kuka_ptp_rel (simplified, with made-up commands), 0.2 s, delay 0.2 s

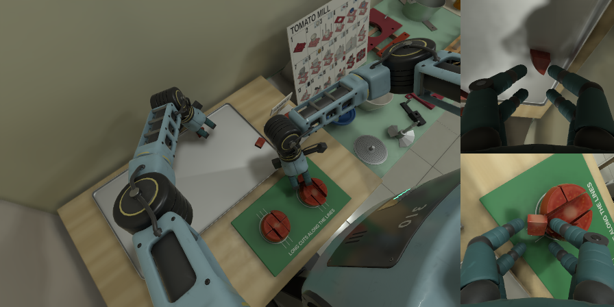R joints 61 28 -100 106 -102 93 107, 265 -110 894, -37 -25 -89, -86 46 23, 31, tips 19 -24 131, 19 24 131, -19 23 131, -19 -23 131. L joints 63 10 -83 41 -88 57 37, 586 31 883, 6 -41 -91, 97 23 -4, 25, tips 18 21 131, 19 -21 131, -19 -20 131, -19 21 131. Torso joints 824. Base. Camera 198 206 1554, 34 -26 -90, -57 -82 2

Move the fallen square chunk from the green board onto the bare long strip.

R: GRIP(31.2)
L: PTP_REL {A1 -0.07, A2 -0.27, A3 0.06, A4 -0.57, A5 0.09, A6 -0.03, A7 -0.37}
L: GRIP(24.6)
